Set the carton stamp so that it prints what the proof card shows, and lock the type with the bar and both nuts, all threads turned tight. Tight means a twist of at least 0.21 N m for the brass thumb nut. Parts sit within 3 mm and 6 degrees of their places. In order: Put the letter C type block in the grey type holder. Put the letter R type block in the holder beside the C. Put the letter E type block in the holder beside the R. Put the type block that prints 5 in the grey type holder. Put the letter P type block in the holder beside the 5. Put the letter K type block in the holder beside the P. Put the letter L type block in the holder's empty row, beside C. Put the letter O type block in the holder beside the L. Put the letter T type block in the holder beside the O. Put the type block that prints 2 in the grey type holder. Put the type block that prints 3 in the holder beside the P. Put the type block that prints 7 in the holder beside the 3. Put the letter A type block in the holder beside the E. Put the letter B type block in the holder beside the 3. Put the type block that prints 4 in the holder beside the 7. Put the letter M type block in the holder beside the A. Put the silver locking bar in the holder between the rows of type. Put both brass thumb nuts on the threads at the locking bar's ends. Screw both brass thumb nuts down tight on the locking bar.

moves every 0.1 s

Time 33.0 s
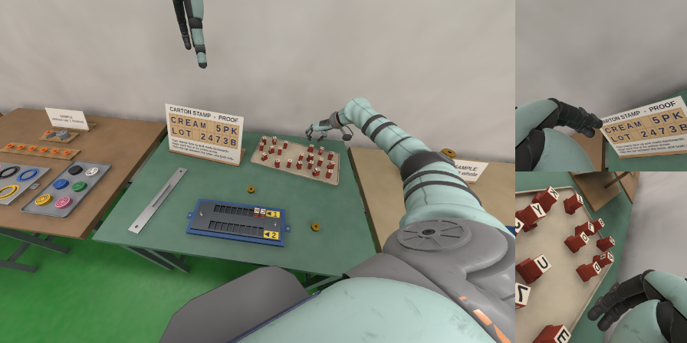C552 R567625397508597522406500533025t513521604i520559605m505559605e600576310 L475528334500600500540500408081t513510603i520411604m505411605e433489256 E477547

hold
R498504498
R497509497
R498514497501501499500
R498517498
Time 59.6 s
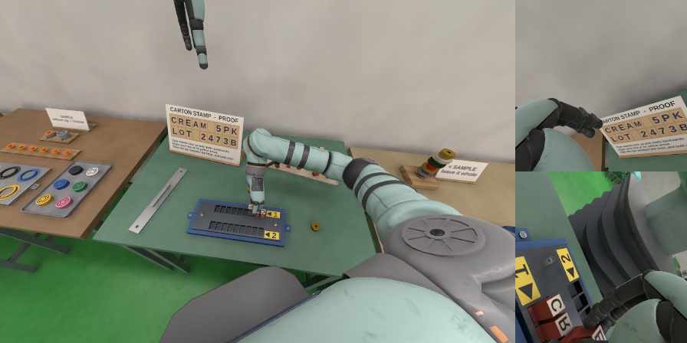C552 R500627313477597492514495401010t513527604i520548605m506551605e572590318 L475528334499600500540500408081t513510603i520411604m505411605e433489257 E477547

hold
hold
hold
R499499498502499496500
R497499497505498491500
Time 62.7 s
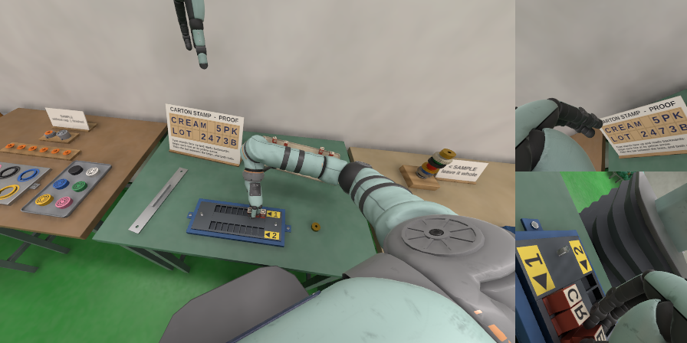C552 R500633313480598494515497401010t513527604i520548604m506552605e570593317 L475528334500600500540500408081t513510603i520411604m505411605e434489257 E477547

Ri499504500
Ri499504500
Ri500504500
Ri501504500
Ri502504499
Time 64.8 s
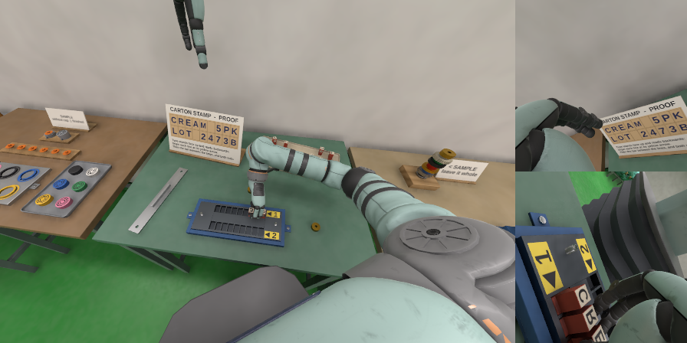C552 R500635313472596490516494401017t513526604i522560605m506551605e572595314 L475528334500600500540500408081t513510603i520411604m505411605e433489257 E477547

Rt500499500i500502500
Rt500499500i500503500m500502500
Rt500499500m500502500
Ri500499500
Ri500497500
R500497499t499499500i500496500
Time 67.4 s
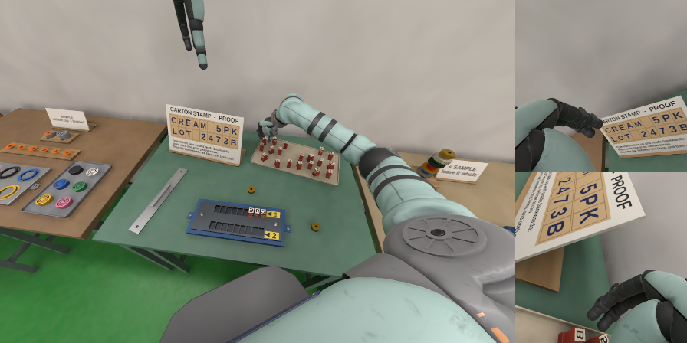C552 R512618390502600503438499579025t512520604i520559606m505559606e579582320 L475528334500600500540500408081t513510603i520411604m505411605e433489257 E477547

R507503547499539502500
R507508545499535501500
R504515529500522500500
R501520512501509500500
R501514502501503499500
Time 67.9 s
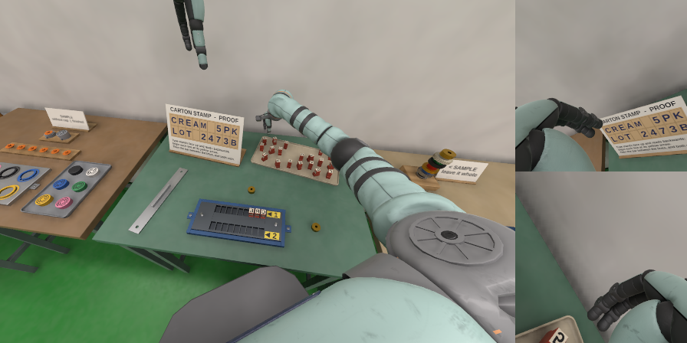C552 R515623408500600499483501598025t512520604i520559606m505559606e562580325 L475528334500600500540500408081t513510603i520411604m505411605e434489256 E477547

R500504498501501499500
hold
hold
hold
hold
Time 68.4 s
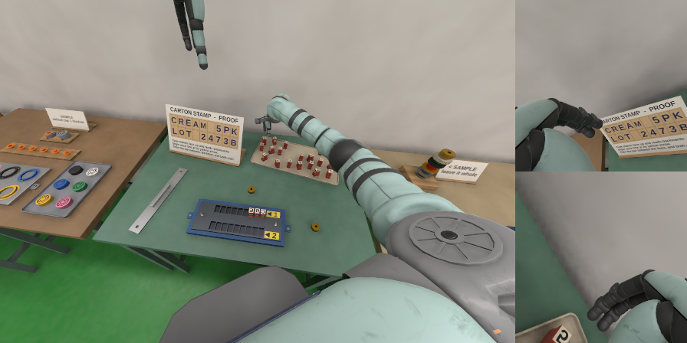C552 R515626409500600500484500599025t512520604i520559606m505559606e561581325 L475528334500600500540500408081t513510603i520411604m505411605e433489257 E477547

hold
R499497498
hold
hold
hold
R498503499
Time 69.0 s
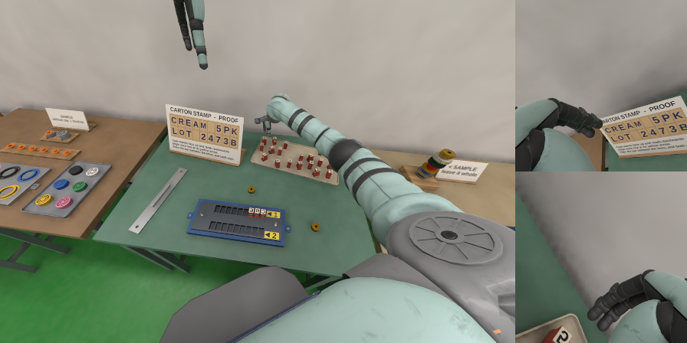C552 R514626409500600500484500599025t512520604i520559606m505559606e561581325 L475528334500600500540500408081t513510603i520411604m505411605e433489257 E477547

R496509498
R495514497
R495516498501501500500
R496515498
R497513498
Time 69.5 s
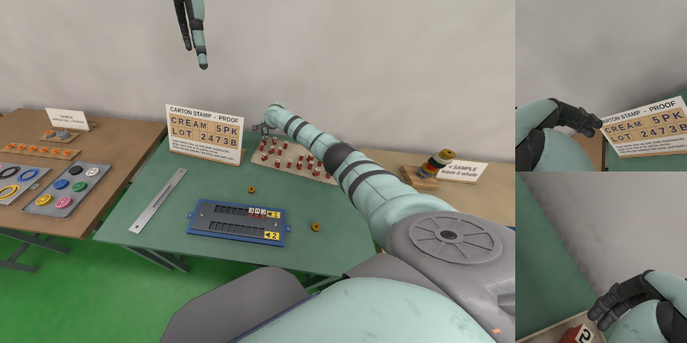C552 R512634409500600500485500599025t512520604i520559606m505559606e557583324 L475528334500600500540500408081t513510603i520411604m505411605e433489257 E477547

R499507498
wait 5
R499497498
hold
hold
hold
Rt500505500i500494500m500494500
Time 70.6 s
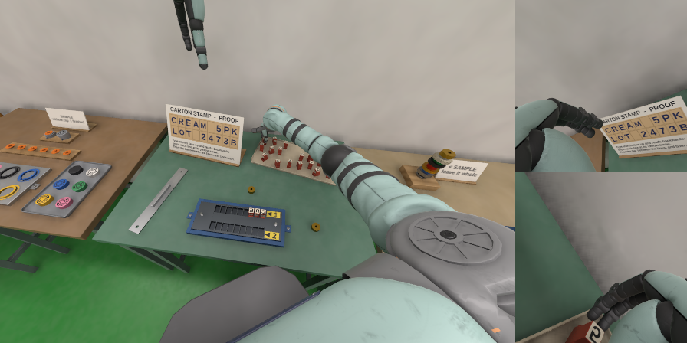C552 R512636409500600500485500599025t512520604i520559606m505559606e557584324 L475528334500600500540500408081t513510603i520411604m505411605e433489257 E477547

R500498498
Rt500505500i500494499m500494499
Rt500504500i500493499m500494499
Rt500499500i500498500m500499500
Rt501506498i499498499m500498499
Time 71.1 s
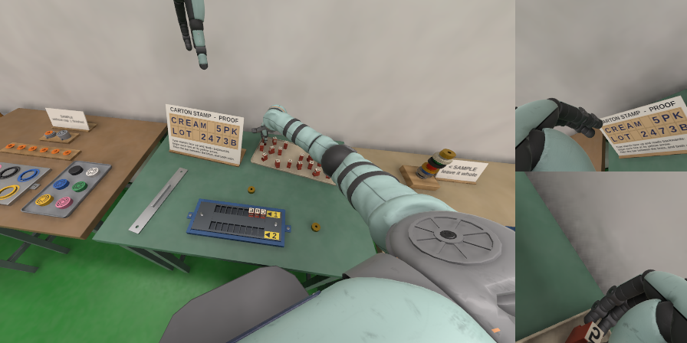C552 R512636409500600500485500599015t512523605i521551606m505552606e557584324 L475528334500600500540500408081t513510603i520411604m505411605e433489257 E477547

Rt501514496i499496498m500495498
Rt502518494i499493497m500493496
R500490498t502516495
R500477498i498492498m499492497
R501467491499494501500
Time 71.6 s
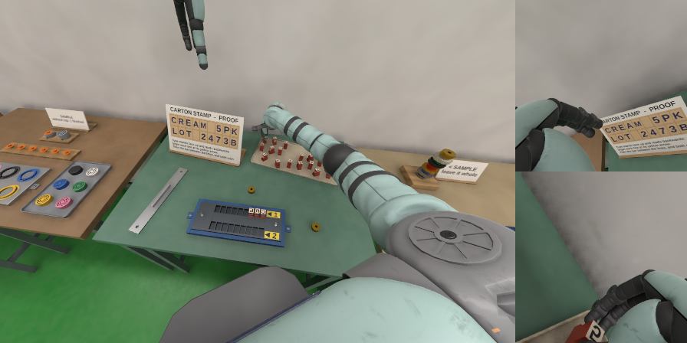C552 R512632409500600501485499599013t513526604i520552605m506552605e558583324 L475528334500600500540500408081t513510603i520411604m505411605e433489256 E477547

R502461477498482502500
R503465461497470503500
R501477447495462503500
R498486442493457503500
R494491443492454502500
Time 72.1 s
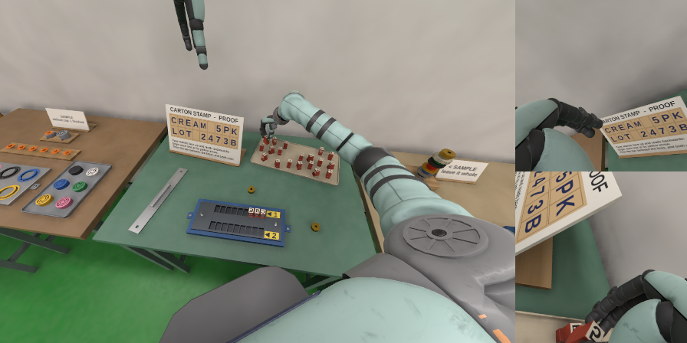C552 R512618387498600493434504575013t513526604i519552605m505551605e579583320 L475528334499600500540500408081t513510603i520411604m505411605e433489257 E477547

R490493446492454501500
R487494448492454500500
R484495450492454499500
R482495451493454498500
R481495451493454497500
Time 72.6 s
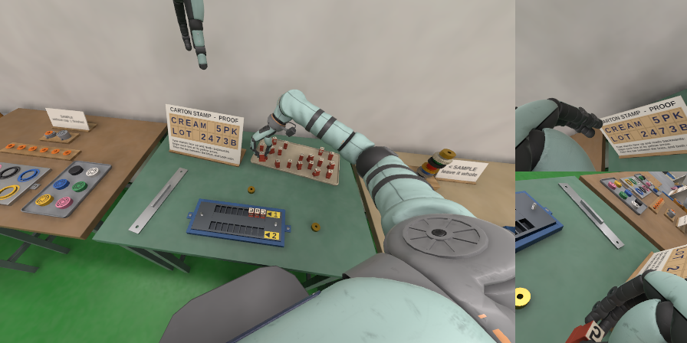C552 R507616362509598484401510507013t513526604i519552605m505551605e578581320 L475528334500600500540500408081t513510603i520411604m505411605e433489257 E477547

R478495451494454496500t500515495m500493497
R475496452495454495500
R472497451496454494500
R468497450497454493500
R464498449499454493500
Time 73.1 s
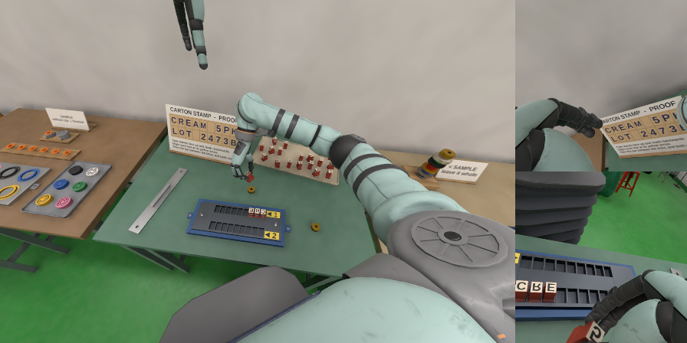C552 R494614334532595495438517423013t512526604i519551605m505551605e558577326 L475528334499600500540500408081t513510603i520411604m505411605e433489257 E477547

R462502450500457494500
R461509454500462494500e438500492
R469517465501472496500
R483523481501485499500
R494520493500495500500
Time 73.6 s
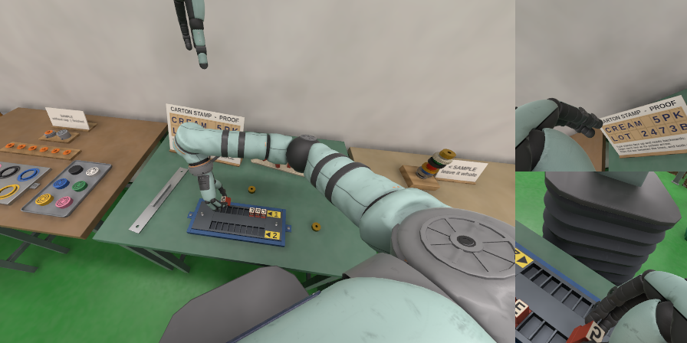C552 R478620315536592517493521402013t512526604i519551605m505551605e532578323 L475528334500600500540500408081t513510603i520411604m505411605e434489257 E477547

R500510498
hold
hold
hold
hold
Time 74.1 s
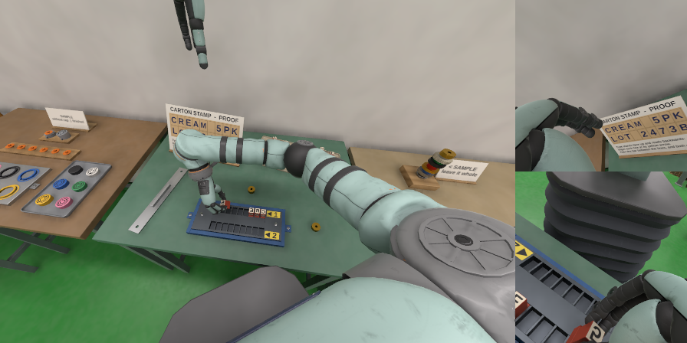C552 R477624314536592518495521402013t512526604i519551605m505551605e531580322 L475528334500600500540500408081t513510603i520411604m505411605e434489257 E477547

hold
R501499500
hold
hold
hold
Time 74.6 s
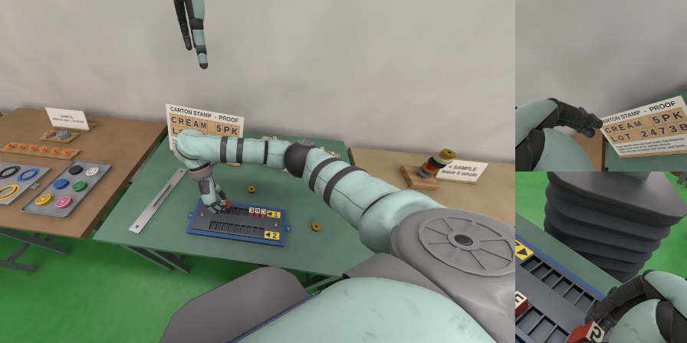C552 R477625315536592518495521402013t512526604i519551605m505551605e531580322 L475528334500600500540500408081t513510603i520411604m505411605e434489257 E477547

R500505499498499500500
R501511500496499500500
R501512500497500500500
R502510500
R502507500
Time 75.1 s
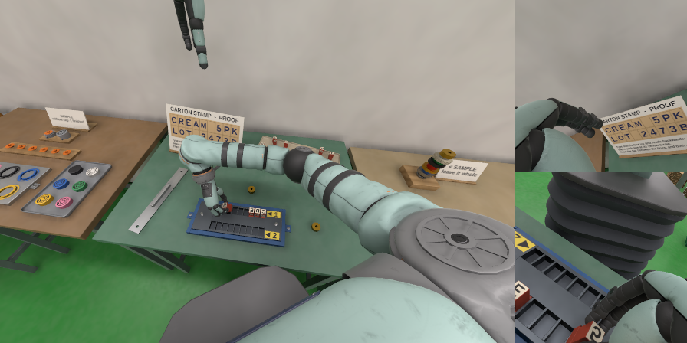C552 R478630315536592514496517401013t512526604i519551605m505551605e531584320 L475528334500600500540500408081t513510603i520411604m505411605e434489257 E477547

R500503499
R498501498
R497500497
R497500497
R498499497500500502500
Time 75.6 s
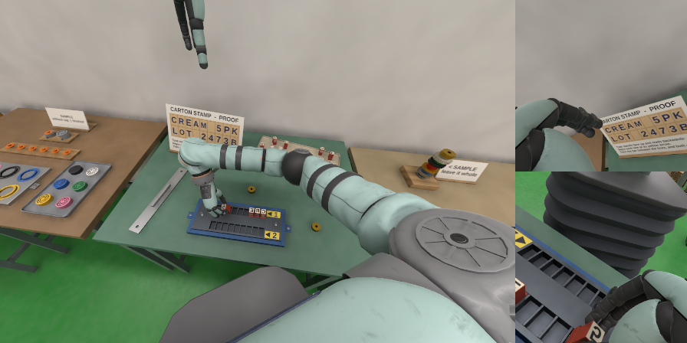C552 R477632314536592514496517402013t512526604i519551605m505551605e530585319 L475528334500600500540500408081t513510603i520411604m505411605e434489257 E477547

R502499499496501508500
R506500501493502515500e523521495
R508502503491503519500e528527491
R509503503491502520500e527527489
R508503502492501516500
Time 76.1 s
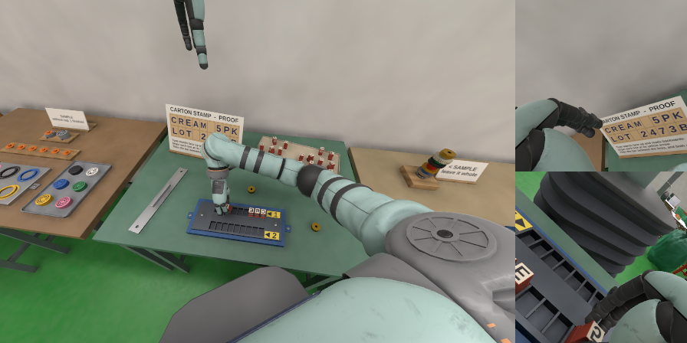C552 R479633315507600500490501401013t512526604i519551605m505552605e541595316 L475528334500600500540500408081t513510603i520411604m505411605e433489257 E477547

R506503501494501511500
R503503500497500506500
hold
R499500499
R500499499
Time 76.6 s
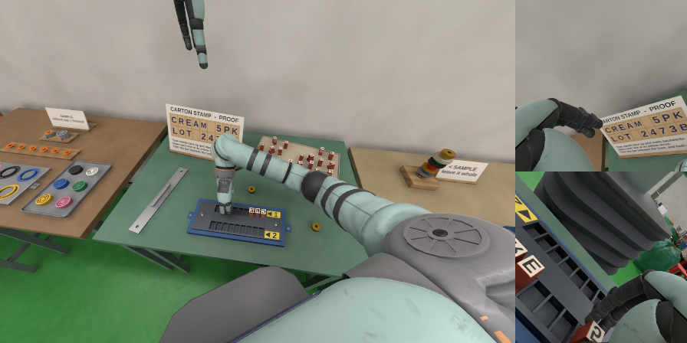C552 R480635316499600496490496401013t512526604i519551605m505552605e545599314 L475528334500600500540500408081t513510603i520411604m505411605e434489257 E477547

hold
hold
Rt501511496i500494498m500494497
Rt500504499i500498499m500498499
Rt500499500i500501500m500501500
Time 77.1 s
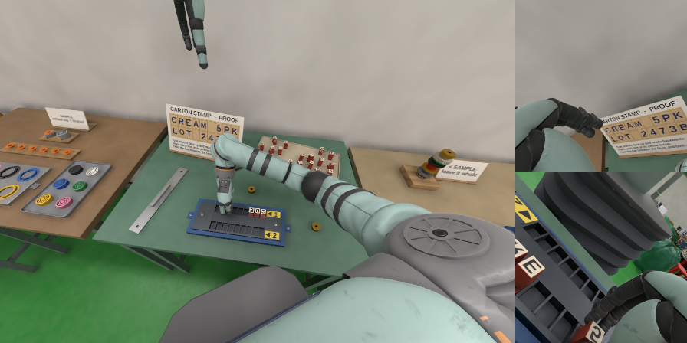C552 R480635316499600496490496401014t512525604i520552605m506552605e545599314 L475528334500600500540500408081t513510603i520411604m505411605e434489257 E477547

Rt500499500i499501500m500501500
Rt500498500i499502500m500502500
Rt500498500i500503500m500502500
Rt500496500i500506500m500506500
Rt501497500m500505500
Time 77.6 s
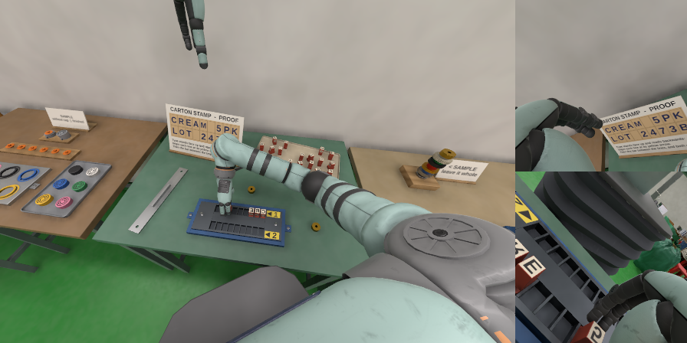C552 R480635316499600496490496401023t512521604i519557605m506557605e545599314 L475528334500600500540500408081t513510603i520411604m505411605e434489257 E477547

hold
Ri501501500m500501500
R500496499
R500485499
R503474501500502500500
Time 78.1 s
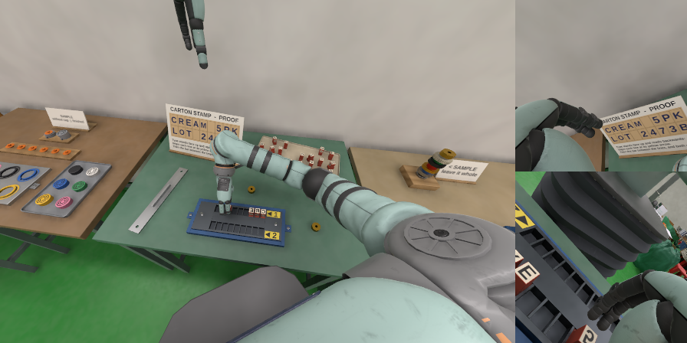C552 R480632316499600496490496401026t513520604i520559605m506559605e546598315 L475528334500600500540500408081t513510603i520411604m505411605e434489257 E477547

R519472510500507500500
R537475519500513500500
R549482525501518500500e550493502
R555488529500521499500e553496495
R558492530500523499500e553496490
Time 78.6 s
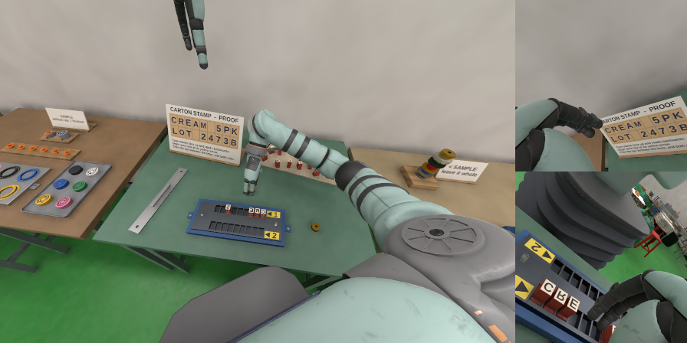C552 R503621329498600497460497409026t513520604i520559605m506559605e568593317 L475528334500600500540500408081t513510603i520411604m505411605e433489257 E477547

R557494530501524499500e551494487
R556494530501525499500e546493484
R556494530501526498500e541492483
R556495529501526498500e536491483
R556495529501526499500e531491484
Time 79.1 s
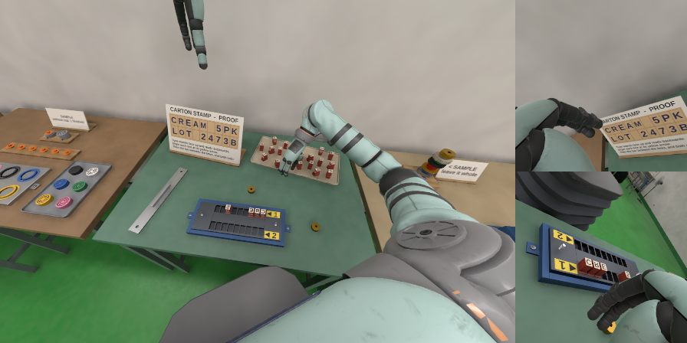C552 R534618346499600499421498439026t513520604i520559605m506559605e593589309 L475528334500600500540500408081t513510603i520411604m505411605e433489257 E477547

R556496530501524499500e525491486
R556498530500522498500e519491490
R554501528500519498500
R548506525501516499500
R531515517501510499500
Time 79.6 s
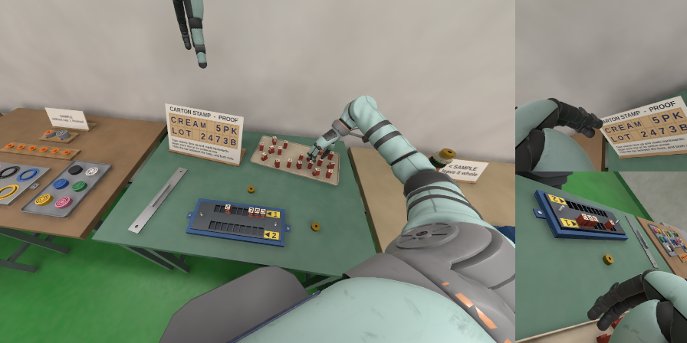C552 R563620362499600500404499471026t513520604i520559605m506559605e603584303 L475528334500600500540500408081t513510603i520411604m505411605e433489257 E477547

R514522507500504499500
R504515501
R499504499501500499500
hold
hold
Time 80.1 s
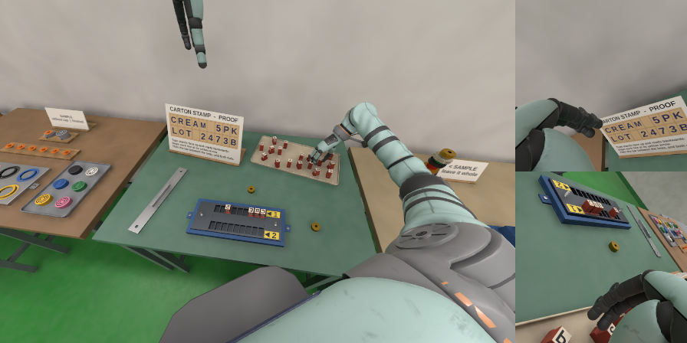C552 R565625363500600500404500473026t513520604i520559605m506559605e602587302 L475528334500600500540500408081t513510603i520411604m505411605e433489257 E477547

hold
hold
R500503497
R501509495500501500500
R501514494
R500516494500501500500
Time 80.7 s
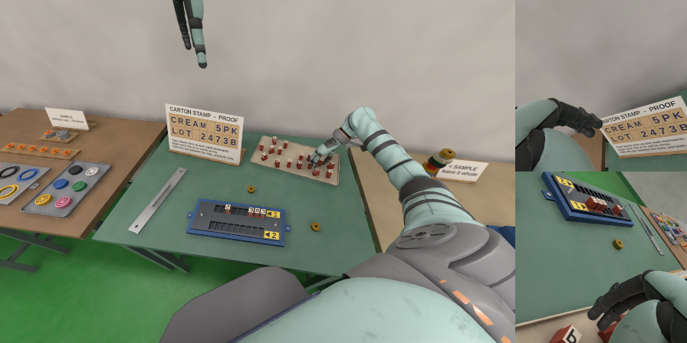C552 R565630362500600500404500474026t513520604i520559605m506559605e602589301 L475528334500600500540500408081t513510603i520411604m505411605e433489257 E477547

R500516495
R500513496
R500507498
hold
hold
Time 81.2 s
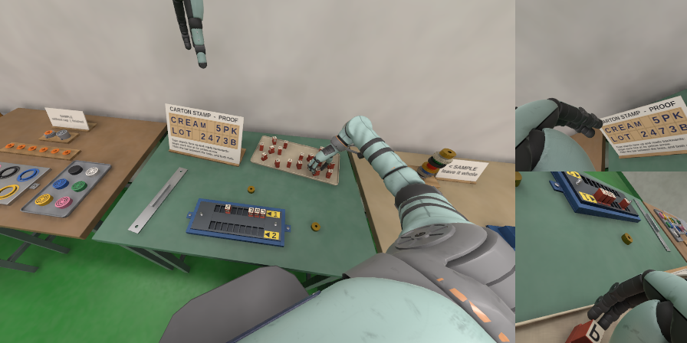C552 R565636361500600500403500474026t513520604i520559605m506559605e601592299 L475528334500600500540500408081t513510603i520411604m505411605e433489257 E477547

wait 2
Rt500502501i500497500m500497500
Rt500504501i500494500m500494500
Rt500505500
Rt500506500i500494500m500494500
Rt500506500i500494500m500494500
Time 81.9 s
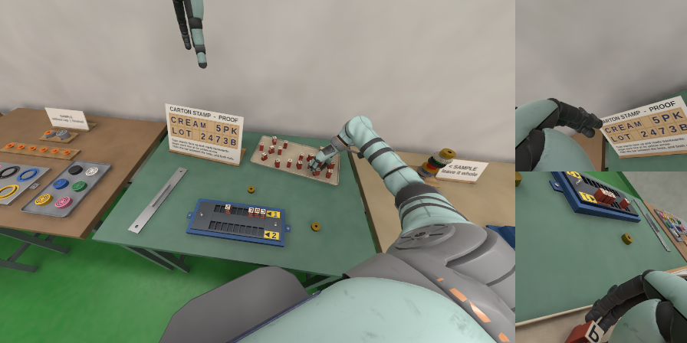C552 R566636361500600500403500474016t513524605i520553606m506553606e601592299 L475528334500600500540500408081t513510603i520411604m505411605e433489257 E477547

Rt500501500i500497500m500499500
Rt501507498i499497499m500497498
Rt501514495i498495498m499495497
R499496498t502518493i498493497m499492496
R499485498t502517494i499492497
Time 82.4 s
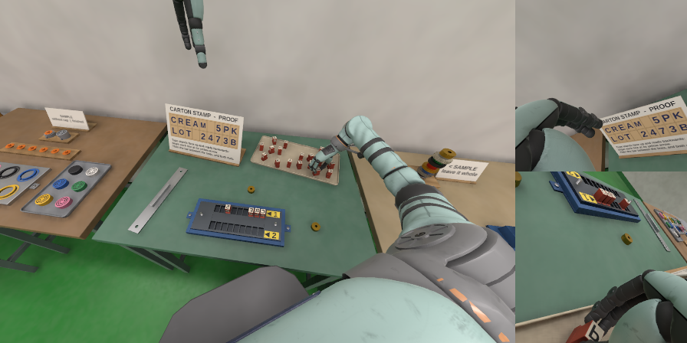C552 R565635361500600500403500474013t513526604i520552606m505552605e601592299 L475528334500600500540500408081t513510603i520411604m505411605e433489257 E477547

R498473498500499500500i499490497m500491497
R488464493499495499500
R474461487498491497500e500484511
R458470480497486496500e491489515
R446482474496482496500e483494519
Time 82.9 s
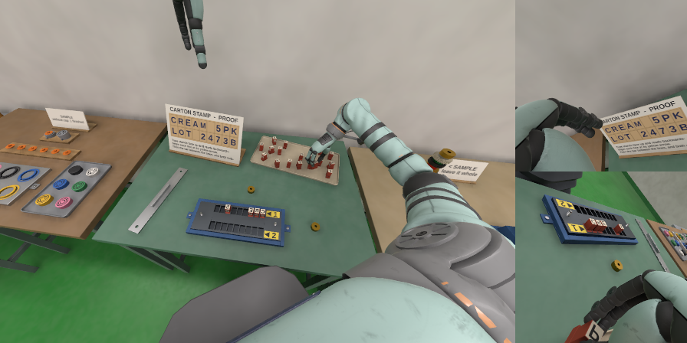C552 R555620356504600498408503462013t513526604i520551606m506552606e602585303 L475528334499600500540500408081t513510603i520411604m505411605e433489257 E477547

R441489472496479495500e476497523
R440492471496478494500e469498527
R439493471496477493500e461497529
R439494470497476493500e454496529
R439494470498475493500e448495527
